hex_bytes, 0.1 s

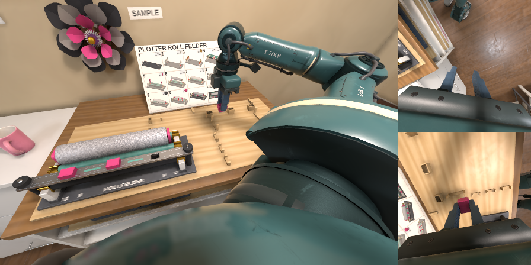R 84 298 440, 0 100 1, 26 1 -97, 23. L -446 247 -100, 0 100 0, -43 0 -90, 37. Base. Head -45 45. Camera 1294, 0 71 71, 100 0 0

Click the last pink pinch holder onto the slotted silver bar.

6D28A08007FA80A801FFF800800800800800800A91800800800800800
